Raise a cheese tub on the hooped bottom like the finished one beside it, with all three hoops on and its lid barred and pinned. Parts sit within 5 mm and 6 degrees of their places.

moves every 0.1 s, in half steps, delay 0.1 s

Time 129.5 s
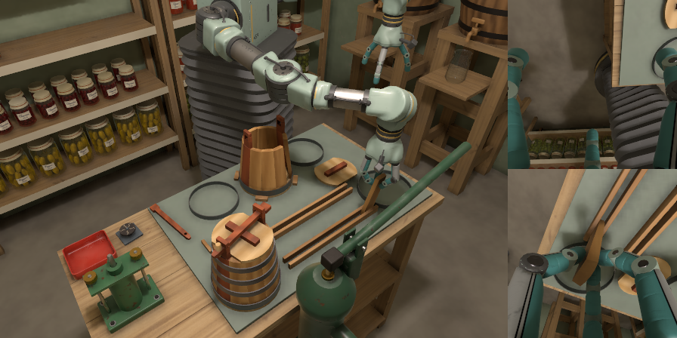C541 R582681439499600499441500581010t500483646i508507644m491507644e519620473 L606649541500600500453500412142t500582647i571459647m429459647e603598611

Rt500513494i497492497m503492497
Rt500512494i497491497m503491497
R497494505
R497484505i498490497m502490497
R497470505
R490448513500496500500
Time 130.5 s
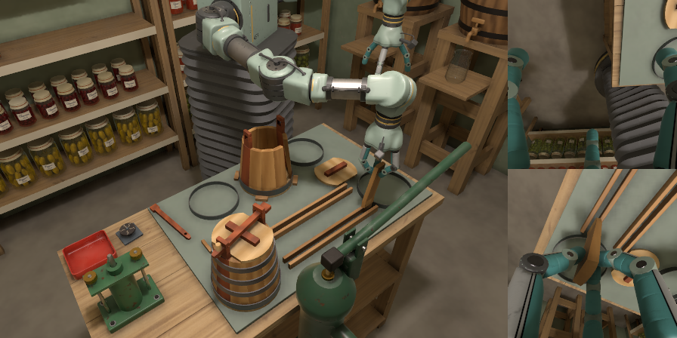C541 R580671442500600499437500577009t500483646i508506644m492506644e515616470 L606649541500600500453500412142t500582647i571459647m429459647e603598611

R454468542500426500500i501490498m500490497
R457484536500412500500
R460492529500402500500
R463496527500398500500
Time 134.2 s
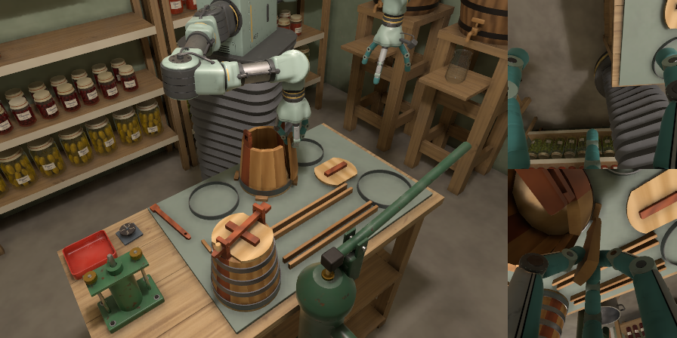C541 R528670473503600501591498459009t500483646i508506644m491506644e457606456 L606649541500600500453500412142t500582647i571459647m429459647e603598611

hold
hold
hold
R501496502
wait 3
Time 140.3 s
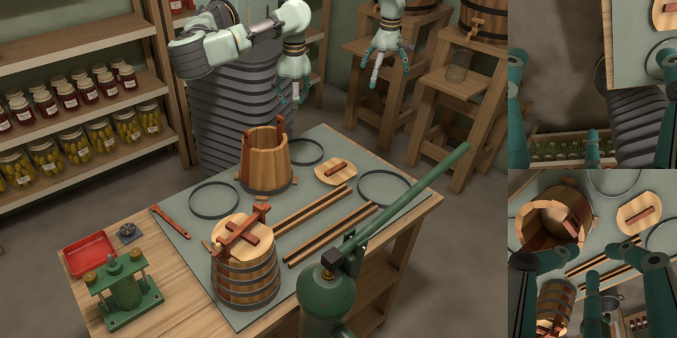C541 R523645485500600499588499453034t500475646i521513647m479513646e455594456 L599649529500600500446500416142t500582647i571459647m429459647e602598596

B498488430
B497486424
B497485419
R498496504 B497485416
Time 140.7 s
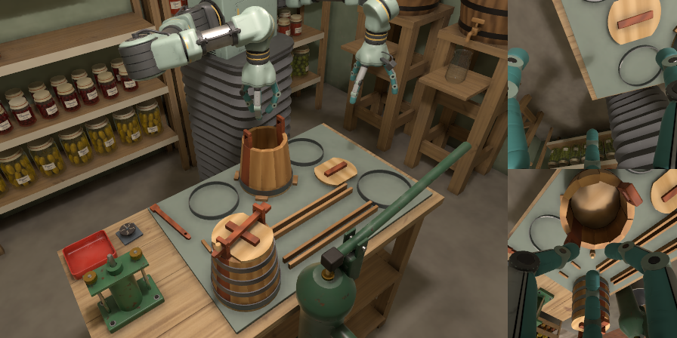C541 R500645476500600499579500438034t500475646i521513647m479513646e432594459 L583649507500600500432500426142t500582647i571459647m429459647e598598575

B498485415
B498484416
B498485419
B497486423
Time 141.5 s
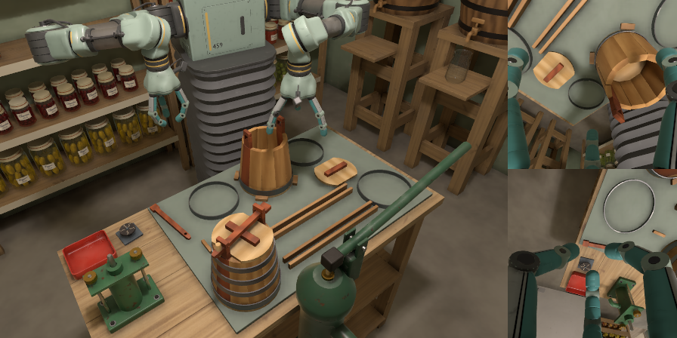C541 R437645473500600499545499411034t500475646i521513647m479513646e369594486 L526649465500600500407500462142t500582647i571459647m429459647e569598521

B499495470
B499497482
hold
hold
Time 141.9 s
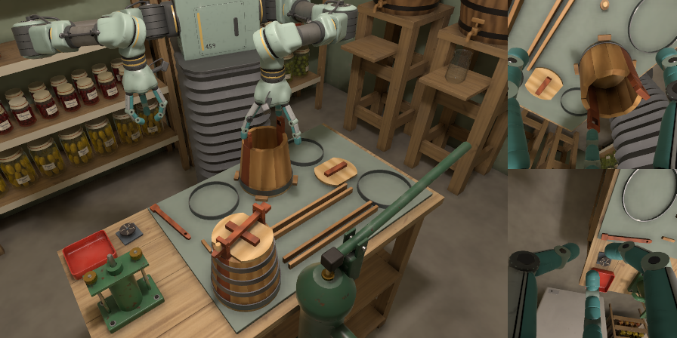C541 R424645476500600499537499407034t500475646i521513647m479513646e358594495 L511649460500600500404500471142t500582647i571459647m429459647e559598512

hold
hold
hold
hold
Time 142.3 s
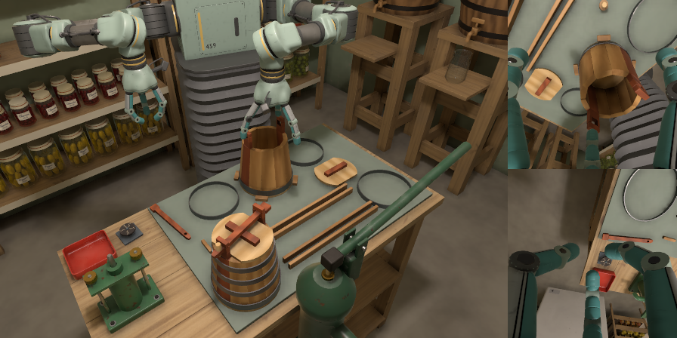C541 R425645476500600499537499407034t500475646i521513647m479513646e358594495 L512649460500600500404500471142t500582647i571459647m429459647e559598512

hold
hold
hold
R502500503 L502500503
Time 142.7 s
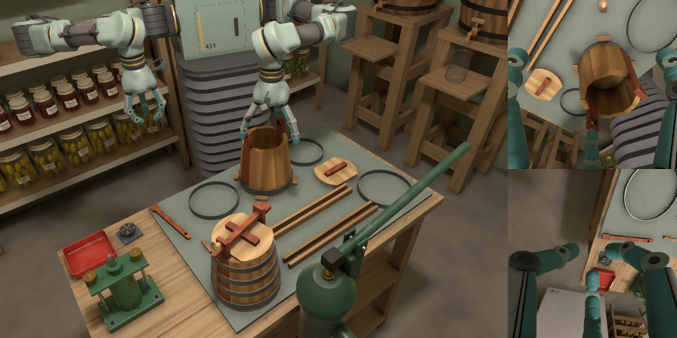C541 R424645476500600499537499407034t500475646i521513647m479513646e357594495 L512649460500600500404500471142t500582647i571459647m429459647e559598512

R501512502e503516498 L501512504e495516497
R500530503e503534498 L500530503e495534497
R500544503e503548498 L501544504e495548497
R501544504e503550498 L501546502e495550497
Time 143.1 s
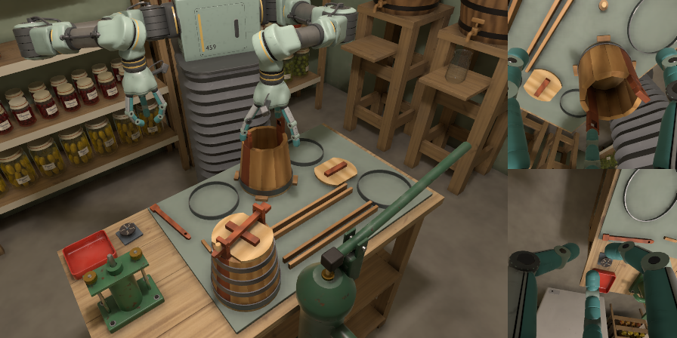C541 R424648475500600499537499407034t500475646i521513647m479513646e357596495 L512652460500600500404500471142t500582647i571459647m429459647e559599512

R502530503 L502532503e496536498
R502514503
hold
L501498504
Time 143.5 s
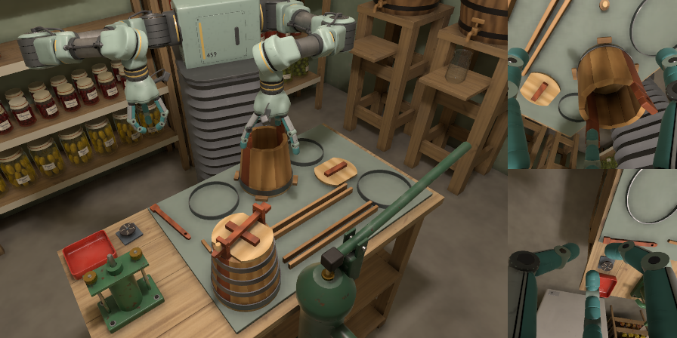C541 R424653475500600499537499407034t500475646i521513647m479513646e357602495 L512657460500600500404500471142t500582647i571459647m429459647e559605512

hold
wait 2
Lt500503499i502499499m498499499
Lt500511494i510495495m490495495
Lt500520487i518490488m482490488
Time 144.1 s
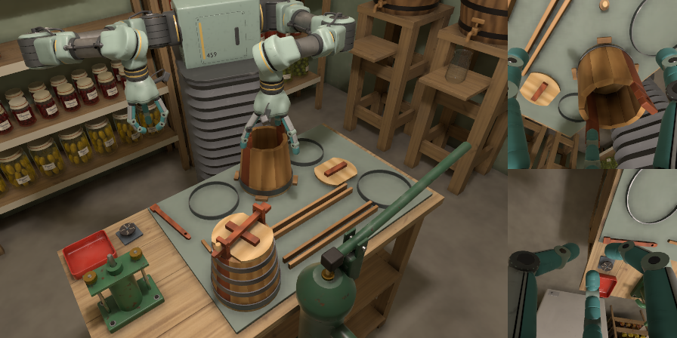C541 R424653475500600499537499407034t500475646i521513647m479513646e357602495 L512657460500600500404500471142t500582646i571459646m429459646e559605512

Lt500523483i521488484m479488484
Lt500518485i517490486m483490486
Lt500510491i510494491m490494491
Lt500503497
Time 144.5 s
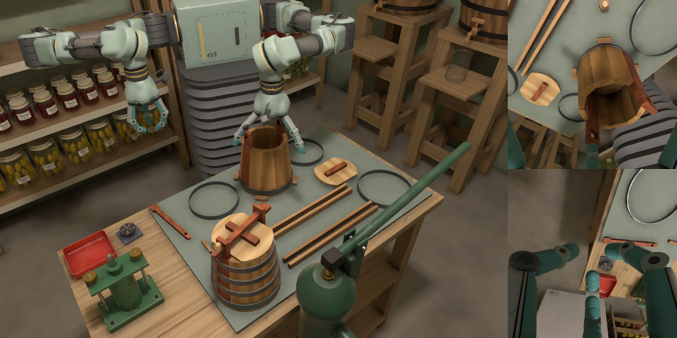C541 R424653476500600499537499407034t500475646i521513647m479513646e357602495 L512657460500600500404500471142t500606630i591448633m409448633e559605512

hold
hold
L511502501
L524508499t500498501i498501501m502501501
L553522493i498501502m502501502
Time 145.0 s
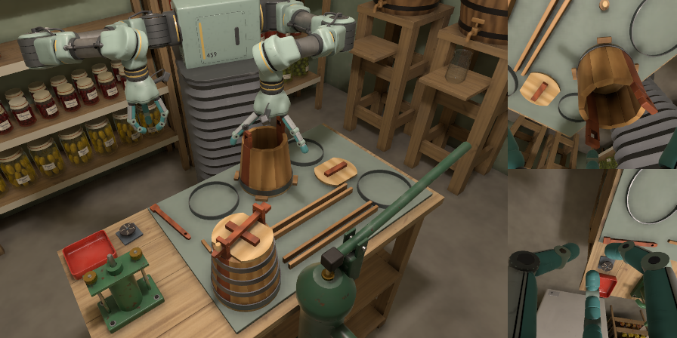C541 R424653475500600499537499407034t500475646i521513647m479513646e357602495 L512657460500600500404500471142t500609627i596445629m404445629e559605512

L581536487500498500500t500499500i499500500m501500500
L608548481t500499500i499501501m501501501
L622554480500496500500t500494504i491505507m509505507
L631558478t500494505i495503503m505503503
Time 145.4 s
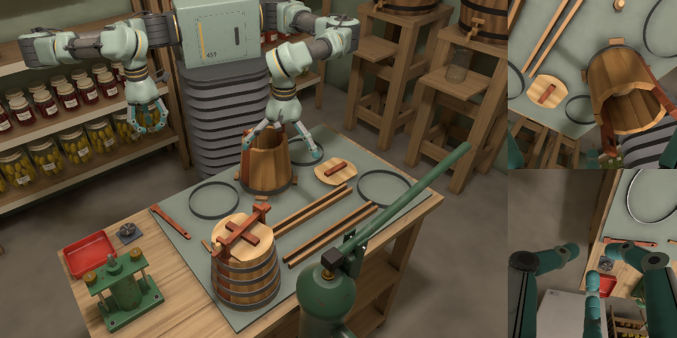C541 R424653475500600499537499407034t500475646i521513647m479513646e357602495 L521661458500600500404500470142t500608628i594446630m406446630e564608514

L633560478t500495506i496502503m504502503
L634560483500498500500t500498503i497501501m503501501
L634562488500496500500i500500499m500500499e536544523
L636560497t500496502i493504504m507504504
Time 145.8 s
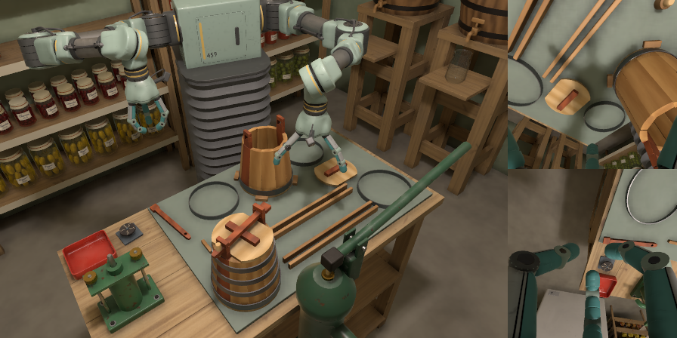C541 R424653475500600499537499407034t500475646i521513647m479513646e357602495 L541671454500600501405500469142t500602634i588449634m412449634e571613518

L636562507t500498501i500501500m500501500
L635560518499496498500i500500501m500500501
L633562530
L631560539
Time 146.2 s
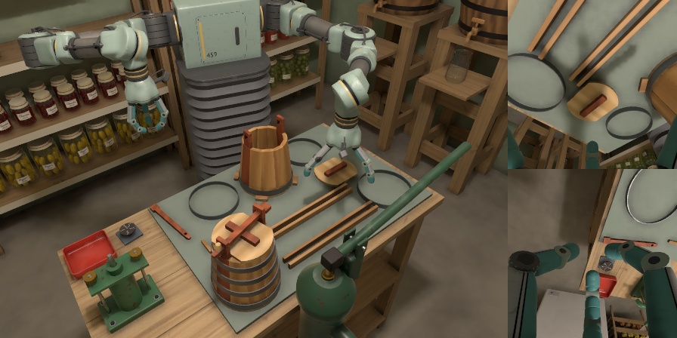C541 R424653475500600499537499407034t500475646i521513647m479513646e357602495 L563681454500600501406500467142t500599635i586451635m414451635e580620524

L630560545t500500501
L627560547498498501500
L625562549500496500500
L616568546
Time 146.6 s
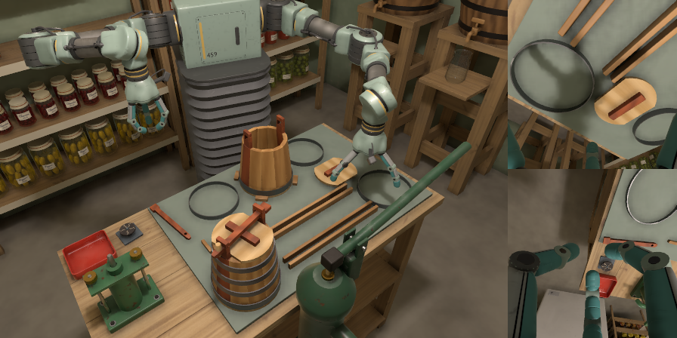C541 R424653476500600499537499407034t500475646i521513647m479513646e357602495 L581690459500600501406500466142t500600635i586450636m414450636e586623529

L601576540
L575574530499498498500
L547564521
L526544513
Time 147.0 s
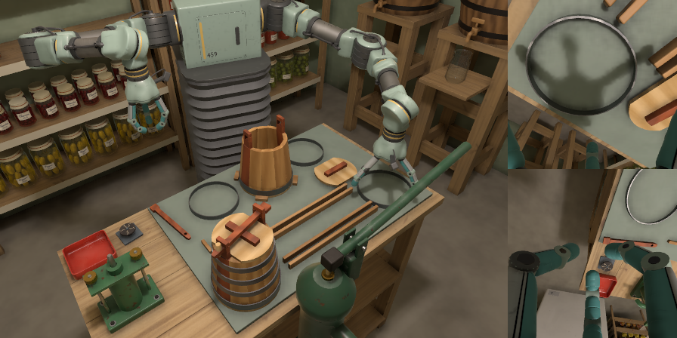C541 R425653476500600499537499407034t500475646i521513647m479513646e357602495 L597701465499600501406500465142t500599636i586450636m414450636e589629534

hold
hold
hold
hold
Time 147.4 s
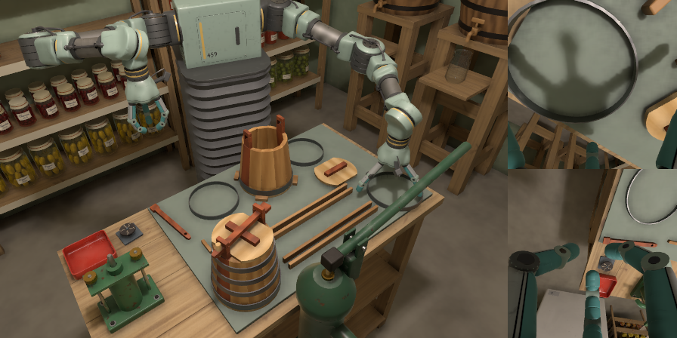C541 R425653476500600499537499407034t500475646i521513647m479513646e357602495 L600707466500600500407500464142t500599636i586450636m414450636e589633535

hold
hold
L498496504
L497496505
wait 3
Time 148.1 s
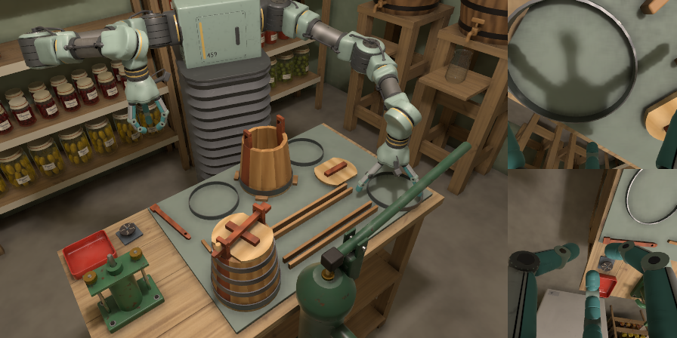C541 R425653476500600499537499407034t500475646i521513647m479513646e357602495 L600707466500600500407500464142t500599636i586450636m414450636e589633535

L500496503
L506496501
L513496497
L524496491
L533496487
L533496487
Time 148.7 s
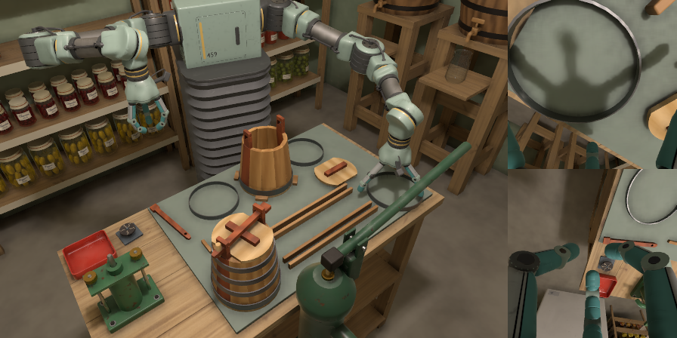C541 R425653476500600499537499407034t500475646i521513647m479513646e357602495 L602707466500600500407500464142t500599636i586450636m414450636e588633534

L528496490
L518496496
hold
hold
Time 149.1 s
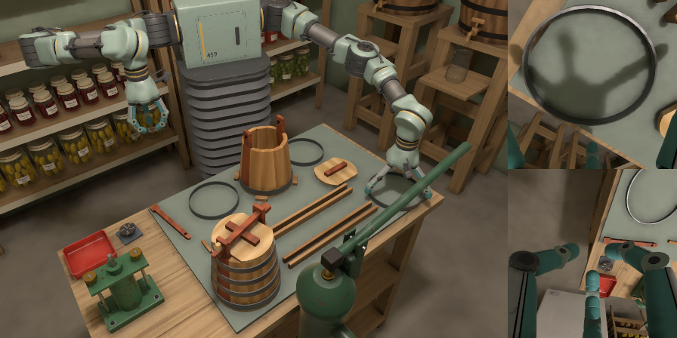C541 R425653475500600499537499407034t500475646i521513647m479513646e357602495 L606706463500600500407500464142t500599636i586450636m414450636e583633529

hold
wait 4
L497496505
hold
hold
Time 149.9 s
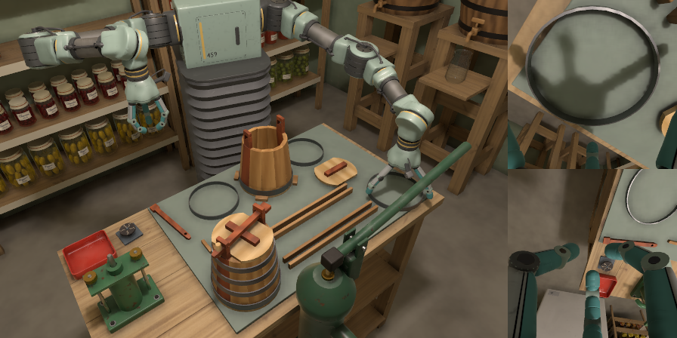C541 R425653476500600499537499407034t500475646i521513647m479513646e357602495 L607706463500600500407500464142t500599636i586450636m414450636e583633528

hold
L498500504
L498504504
L498512504
L497518505
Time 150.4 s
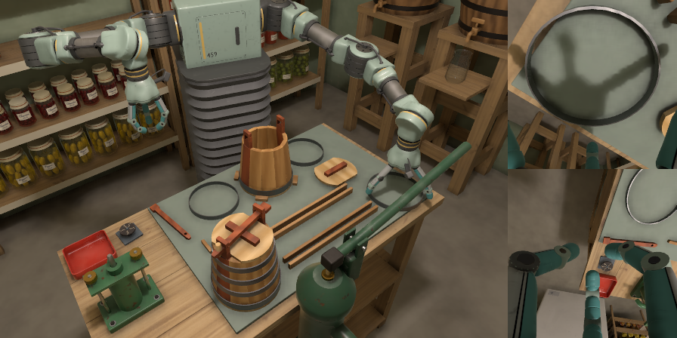C541 R425653476500600499537499407034t500475646i521513647m479513646e357602495 L607707463500600500407500464142t500599636i586450636m414450636e583633528

L497524505
L497526505501498502500t500493505i494504505m506504505
L499524506t500492505i493504505m507504505
L499518506i493504505m507504505
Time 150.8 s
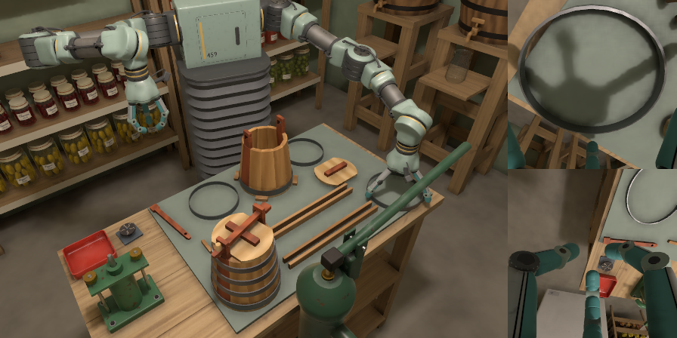C541 R425653476500600499537499407034t500475646i521513647m479513646e357602495 L607711463500600500407500464142t500596638i584452638m416452638e581635527

Lt500494503i494503504m506503504
Li496502503m504502503
Lt500498501i495503503m505503503
Lt500489504i483510507m518510507
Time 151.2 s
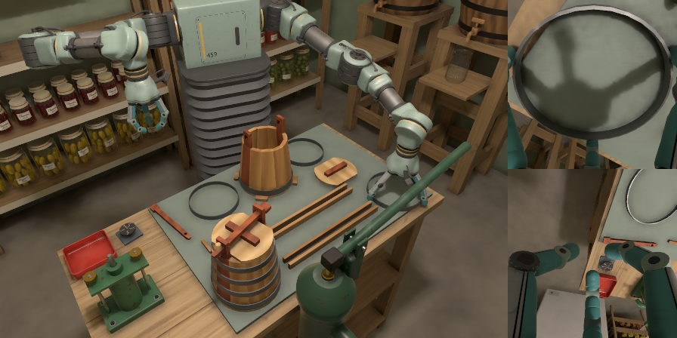C541 R424653476500600499537499407034t500475646i521513647m479513646e357602495 L607713463499600501407499463142t500591641i579454641m421454641e578637525

Lt500480507i471517509m529517509
Li473516509
Lt500482506i475514508m525515508
Li477513508m524514508
Lt500483506i478513508m522513508
Lt500484506i479512508
Lt500485505i480511507m520512507
L495490507t500486505i481511507m519512507
L494480505i482510507m518511507
L490458503i483510507m517511507
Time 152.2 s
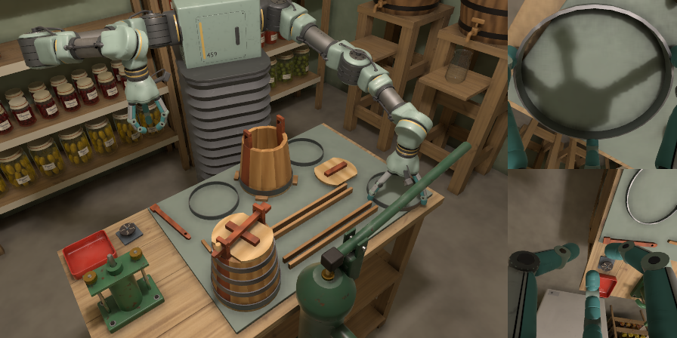C541 R424653476500600499537499407034t500475646i521513647m479513646e357602495 L607713463499600501407500463142t500590641i577456642m423456642e578637525

L480438501497496500500
L455430495497488500500
L424434488498480501500
L393444480500474500500e504480499
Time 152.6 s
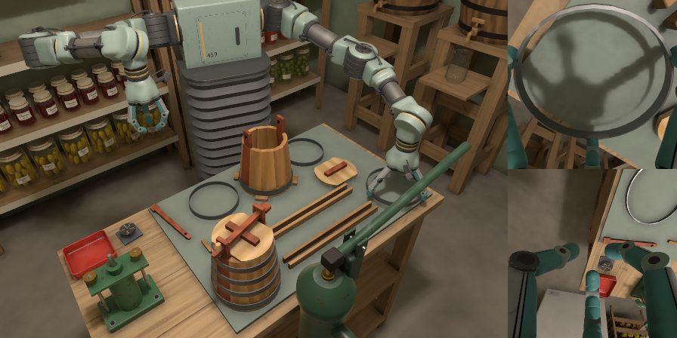C541 R425653476500600499537499407034t500475646i521513647m479513646e357602495 L604705462500600500408500461142t500590641i577456642m423456642e585631529

L372452474500468500500i484510506m516510506
L358458469500464500500
L353460466500462500500
L351462467500462500500m517511507
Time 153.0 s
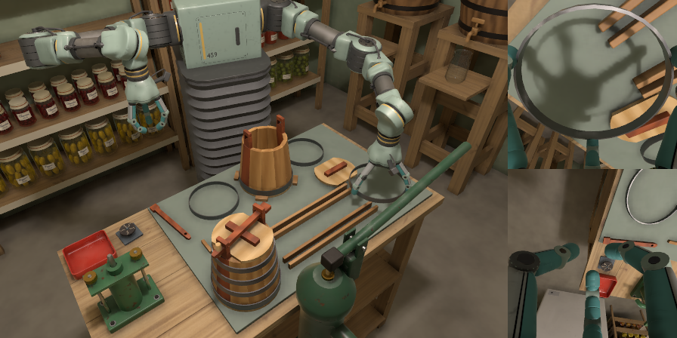C541 R425653476500600499537499407034t500475646i521513647m479513646e357602495 L588699458500600500414500448142t500590641i577456642m423456642e584629529

L353464466500462500500t500485506i483511507m518512507
L357470468500462500500
L364480470500464503500
L387504477501470502500
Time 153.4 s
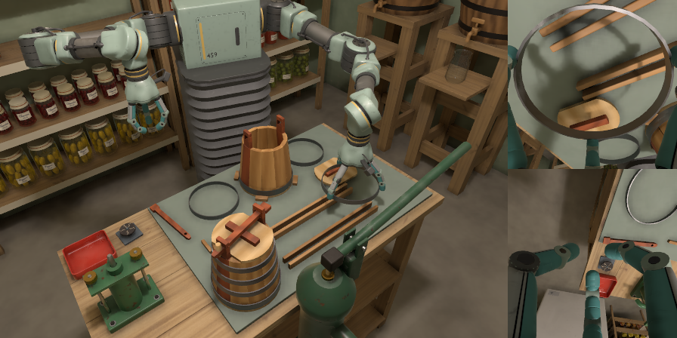C541 R424653476500600499537499407034t500475646i521513647m479513646e357602495 L563693452500600500428500431142t500590641i577456642m423456642e575627521

L414524484498478501500
L447536491500486500500
L472536497
L490524500
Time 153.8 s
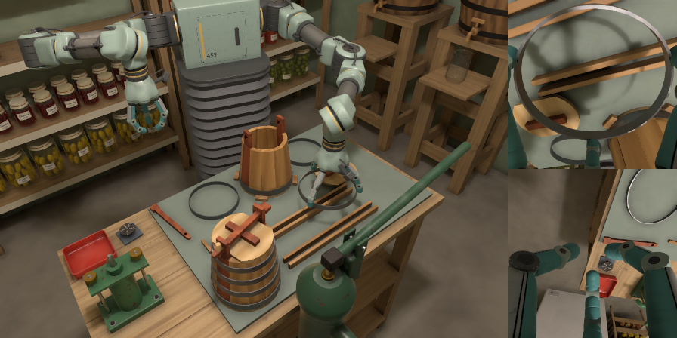C541 R424653475500600499537499407034t500475646i521513647m479513646e357602495 L550696450500600500436500423142t500590641i577456642m423456642e570630518

hold
hold
hold
hold
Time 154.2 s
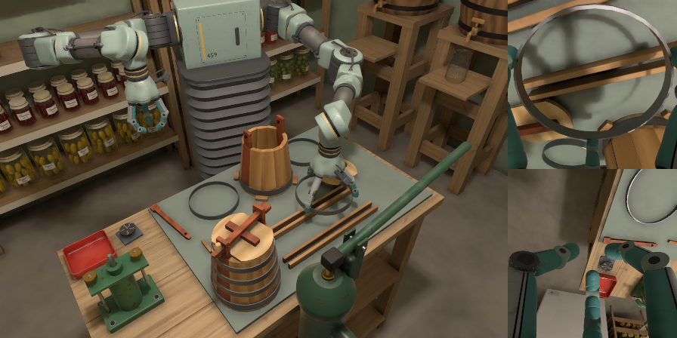C541 R424653476500600499537499407034t500475646i521513647m479513646e357602495 L549699449499600500437500422142t500590641i577456642m423456642e568632517

hold
L502496503t500484506i484511506m517512507
L504496502
hold
L504496502
hold
Lt500483506m518513507
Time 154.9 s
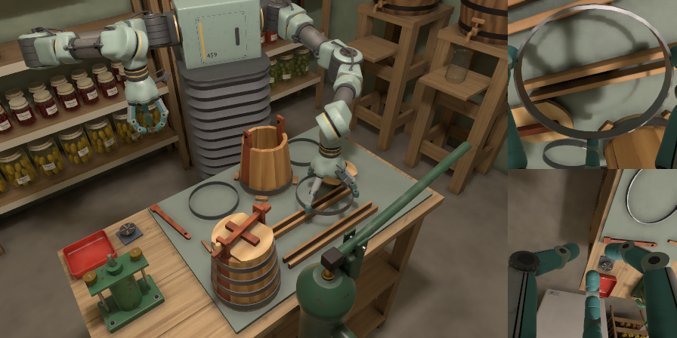C541 R424653475500600499537499407034t500475646i521513647m479513646e357602495 L549699449499600500437500422142t500590641i577456642m423456642e568632517

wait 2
L501500504
L501504504i483512507
L501514504498500501500
L501520504
L499528506
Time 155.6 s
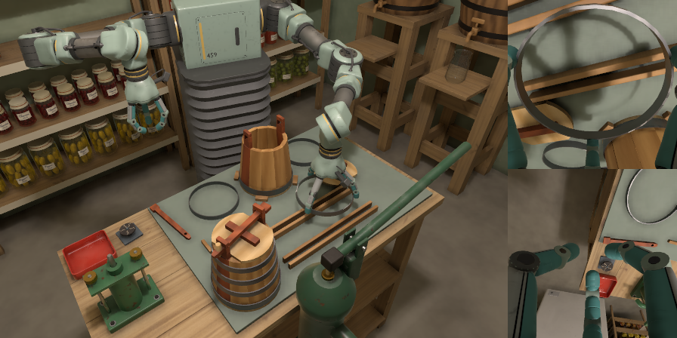C541 R424653475500600499537499407034t500475646i521513647m479513646e357602495 L549701449499600500437500422142t500590641i577456642m423456642e568632517

L499532506
L499530506
L500524503t500487505i488508505m513510506
Lt500496502i496503502m504503502
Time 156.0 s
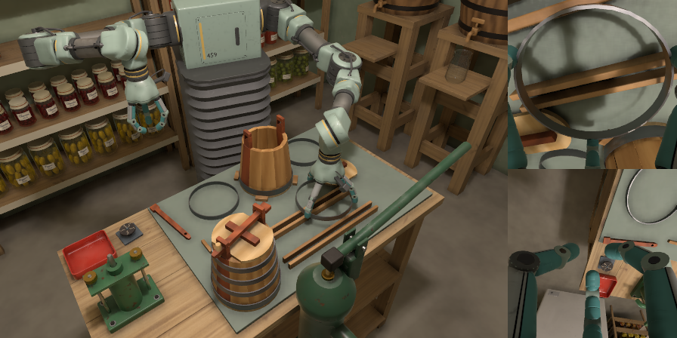C541 R424653475500600499537499407034t500475646i521513647m479513646e357602495 L549705449499600500437499422142t500590641i577457642m423456642e568635517

Lt500501500i501500500m499500500
L501500504t500502499i502499499m498499499
Lt500503498i503498498m497498498
Lt500504497i503498497m497498497
Lt500503497
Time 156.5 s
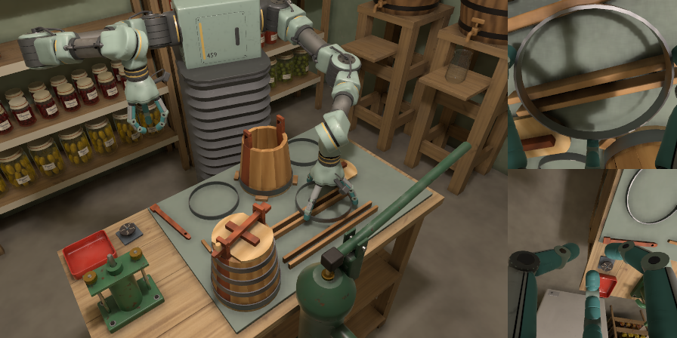C541 R424653476500600499537499407034t500475646i521513647m479513646e357602495 L549707449499600500437499422142t500593640i579455641m420455641e567636517

Lt500503497
Lt500501499i502498499m498498499
Lt500501500i502498499m498498499
Li502498499
hold
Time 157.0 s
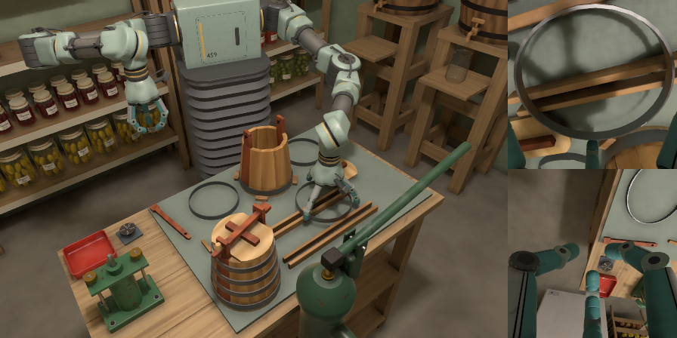C541 R424653475500600499537499407034t500475646i521513647m479513646e357602495 L549707449499600500437499422142t500597637i583452638m417452638e567637517

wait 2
L501488502i501500499
L501478502
L501458502e498486494
L501446504
L501444504
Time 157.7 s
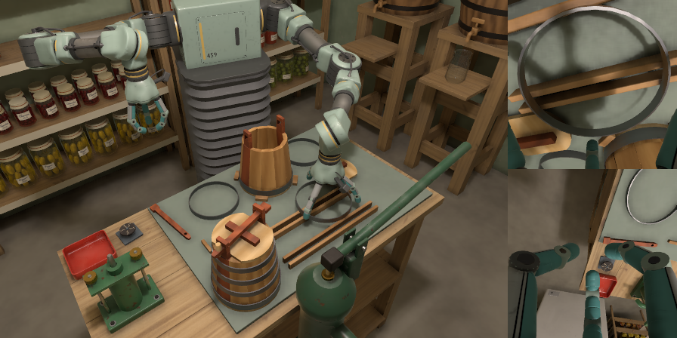C541 R424653475500600499537499407034t500475646i521513647m479513646e357602495 L549705449499600500437499422142t500597637i584452637m417452638e568635517

L501454504
L500468503
hold
hold
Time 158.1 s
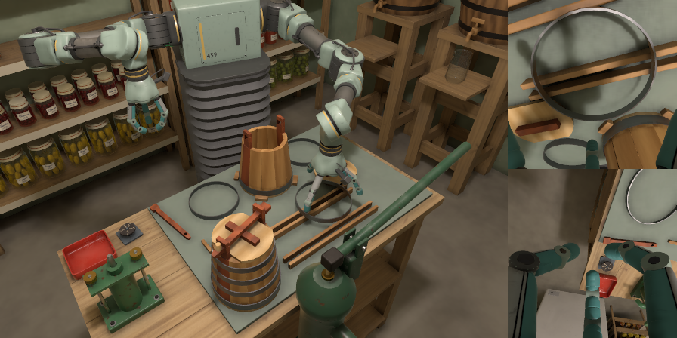C541 R424653476500600499537499407034t500475646i521513647m479513646e357602495 L549698449499600500437499422142t500597637i584452637m417452638e569632517

hold
hold
B500499501
B502495511
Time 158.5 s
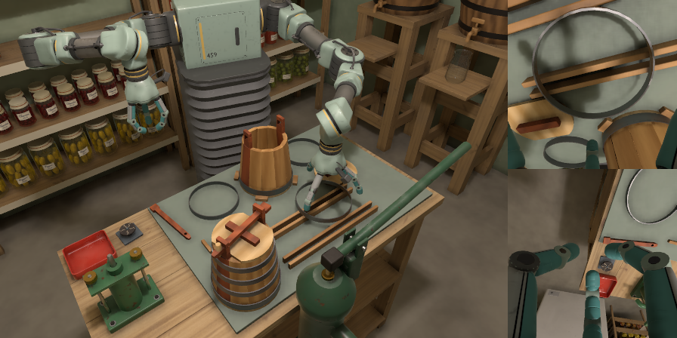C541 R424653475500600499537499407034t500475646i521513647m479513646e357602495 L549697449499600500437499422142t500597637i584452637m417452638e569631517

B505487528
B509479546
B511474558
B512473561
